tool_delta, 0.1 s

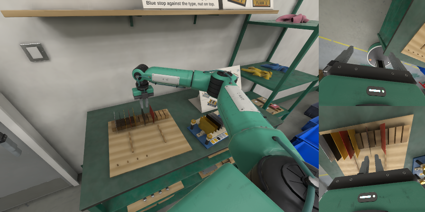R -90 460 584, 0 100 0, 94 0 35, 18. L -507 361 185, 0 100 0, 85 0 53, 110. Base. Head -32 38. Camera 624, 0 62 78, 100 0 0

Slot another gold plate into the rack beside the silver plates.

R522453507500500502500 L500500500500500500500 B500500500
